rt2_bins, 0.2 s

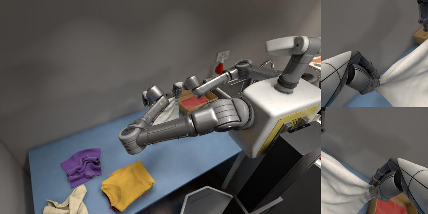R 642 107 243, 9 1 -100, 99 10 9, 0, tips 18 47 132, 24 62 135, 6 60 134, -11 57 131. L 625 322 241, 8 0 -100, -100 1 -8, 0, tips 18 -47 132, 25 -62 135, 6 -62 135, -11 -58 131. Base. Camera -290 688 1081, 68 -33 -66, -40 -92 5

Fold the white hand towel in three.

0 140 126 155 128 128 131 255 128 128 128 128 128 128 128 128 128 128 128 128 137 126 155 128 128 128 255 128 127 128 128 129 128 128 128 128 128 128 128 128 128 128
